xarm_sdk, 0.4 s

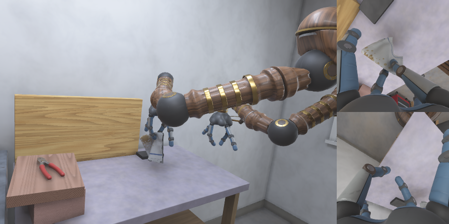R 608 40 1034, 0 0 -100, 17 98 0, 26, tips 0 -23 179, 145 0 158, 0 23 179, -146 0 158. L 697 390 1072, 4 0 -100, 3 -100 0, 0, tips 0 1 180, 116 0 177, 0 -18 180, -115 0 177. Camera -236 1004 1385, 80 -57 -16, -56 -82 11
right.set_servo_cartesian([608.2, 39.8, 1033.6, -179.9, -0.1, 170.0])
right.set_gripper_position(113)
right.move_thumb(0.0, -22.6, 178.7)
right.move_index(145.5, 0.0, 157.7)
right.move_middle(0.0, 22.9, 178.9)
right.move_ring(-146.0, 0.0, 157.7)
left.set_servo_cartesian([696.8, 389.7, 1072.2, -179.9, -2.4, 1.6])
left.set_gripper_position(0)
left.move_thumb(0.0, 0.9, 179.5)
left.move_index(116.0, 0.0, 176.6)
left.move_middle(0.1, -17.7, 180.5)
left.move_ring(-115.2, 0.0, 177.0)

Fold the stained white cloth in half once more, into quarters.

right.set_servo_cartesian([608.7, 39.2, 1033.3, -179.9, -0.1, 170.0])
right.move_thumb(0.0, -23.0, 178.9)
right.move_index(145.2, 0.0, 158.2)
right.move_middle(0.0, 23.5, 178.7)
right.move_ring(-146.3, 0.0, 157.4)
left.set_servo_cartesian([700.2, 352.4, 1049.5, -180.0, -2.3, 1.7])
left.move_thumb(0.0, -31.7, 157.0)
left.move_index(115.7, 0.0, 176.7)
left.move_middle(0.1, 28.0, 144.4)
left.move_ring(-115.8, 0.0, 177.2)
